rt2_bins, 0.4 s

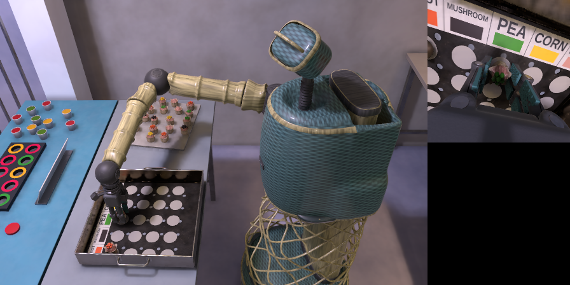R 779 15 40, 0 1 -100, -24 -97 -1, 39. Base. Camera 530 1080 1261, -10 -75 -65, -98 18 -5

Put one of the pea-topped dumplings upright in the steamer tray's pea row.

0 128 128 123 128 128 128 166 128 128 128
